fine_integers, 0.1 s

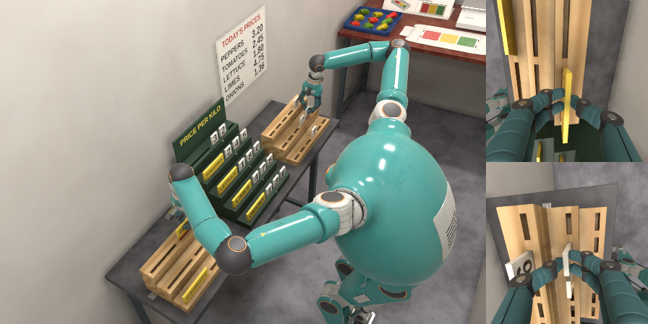R 447 -405 118, 15 -1 -99, -99 1 -15, 4, tips 0 -11 145, 12 10 147, -12 10 146. L 510 387 161, 15 0 -99, 99 -1 15, 3, tips 0 10 145, 12 -10 146, -12 -10 147. Base. Camera -150 945 1191, 43 -59 -68, -85 -53 -7
44731,-40520,11788,-21418,21543,-1669,370,0,-1090,14484,1151,973,14654,-1152,1009,14597,50997,38694,16129,21518,21325,1702,348,0,1025,14531,1151,-1043,14617,-1152,-1024,14669,0,0,0

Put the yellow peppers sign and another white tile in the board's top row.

44909,-40203,14475,-21407,21522,-1701,0,0,20,13942,1152,-26,14256,-1152,212,14309,51197,38459,18771,21499,21323,1723,0,0,-237,13940,1151,-195,14271,-1152,6,14203,2,0,0
